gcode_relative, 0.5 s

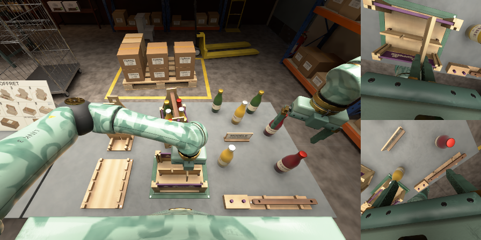R 360 -378 309, -1 0 -100, -48 -88 0, 110. L 296 -27 172, -1 0 -100, -2 -100 0, 5. Base. Head 0 52. Camera 106 -1 692, 62 0 -78, 0 -100 0

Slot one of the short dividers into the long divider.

T2 G91 G1 X-1.8 Y-3.4 Z-4.9 A0.0 B-0.9 C0.5 S0.0
